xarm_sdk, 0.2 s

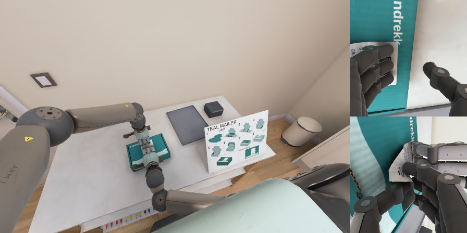R 526 -10 911, 87 0 -48, 48 0 87, 0, tips 0 -6 144, 23 2 146, 0 8 147, -23 2 145. L 628 5 901, 21 1 -98, 98 6 21, 39, tips 0 29 145, 23 -28 147, 0 -28 146, -23 -28 147. Base. Head -20 47. Camera 130 -28 1598, 64 -23 -73, -34 -94 0
right.set_servo_cartesian([525.7, -9.8, 911.0, 119.0, -0.2, 90.0])
right.set_gripper_position(0)
right.move_thumb(0.0, -5.5, 144.1)
right.move_index(23.0, 1.6, 145.8)
right.move_middle(0.0, 7.8, 147.0)
right.move_ring(-23.0, 2.0, 145.2)
left.set_servo_cartesian([628.3, 4.8, 900.8, 167.7, 0.0, 93.4])
left.set_gripper_position(264)
left.move_thumb(0.0, 28.9, 144.9)
left.move_index(23.0, -28.1, 146.5)
left.move_middle(0.0, -28.0, 146.5)
left.move_ring(-23.0, -27.6, 146.6)
base.move(0.0, 0.0, 0.0)
head.move(-20.0, 47.0)

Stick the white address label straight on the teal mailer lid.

right.set_servo_cartesian([525.7, -9.3, 911.0, 119.0, -0.1, 90.0])
right.move_thumb(0.0, 0.3, 141.2)
right.move_index(23.0, 1.2, 145.3)
right.move_middle(0.0, -2.2, 142.3)
right.move_ring(-23.0, 2.6, 145.2)
left.set_servo_cartesian([628.7, 6.1, 894.0, 167.5, 0.1, 93.4])
left.set_gripper_position(266)
left.move_thumb(0.0, 29.3, 145.0)
left.move_index(23.0, -28.3, 146.3)
left.move_middle(0.0, -28.1, 146.4)
left.move_ring(-23.0, -28.2, 146.7)
